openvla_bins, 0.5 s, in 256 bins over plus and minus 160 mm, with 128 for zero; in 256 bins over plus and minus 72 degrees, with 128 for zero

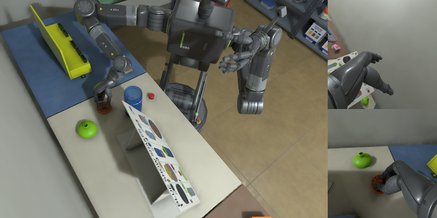R -291 -18 1070, -1 90 44, -98 7 -18, 6, tips 15 32 124, 16 61 126, 6 43 74, -10 40 66, -21 39 60. L 170 -183 649, -98 -7 -19, -5 -84 54, 96, tips 15 12 123, 21 -106 124, 4 -106 125, -13 -107 122, -28 -104 102. Base. Camera 1723, 11 -53 -84

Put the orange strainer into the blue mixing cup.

128 128 128 128 128 128 0 129 132 127 129 121 126 128 128 127 128 128 127 128 128 127 128 128 128 128 128 128 255 128 128 128 128 128 128 128 128 128 128 128 128 128 128 128 128 128 128
